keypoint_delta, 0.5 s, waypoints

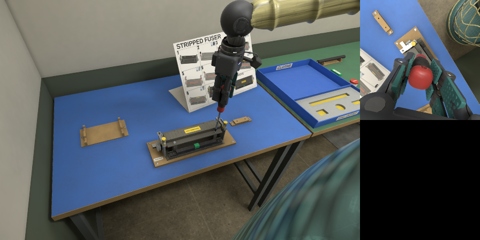R 151 430 573, 0 100 0, -51 0 -86, 31. Base. Camera 671, 2 69 72, 100 -3 0

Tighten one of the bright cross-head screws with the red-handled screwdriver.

R497500500453499494544500507 B500500500
